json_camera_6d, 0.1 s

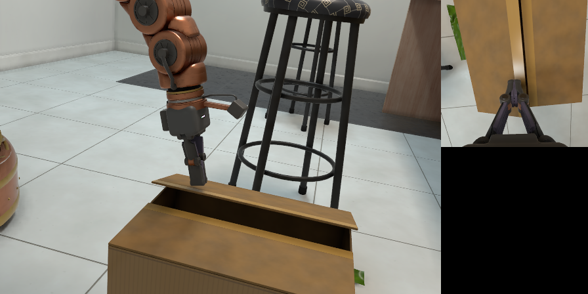R -40 54 743, 13 96 26, -33 29 -90, 0. Camera 637, 11 -93 -34
{"arm": {"position": [-0.040, 0.054, 0.743], "rotation": [0.934, -0.030, -0.355, -0.332, 0.291, -0.897], "gripper": 0.000}}

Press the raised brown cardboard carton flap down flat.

{"arm": {"position": [-0.040, 0.055, 0.743], "rotation": [0.934, -0.032, -0.356, -0.332, 0.291, -0.897], "gripper": 0.000}}
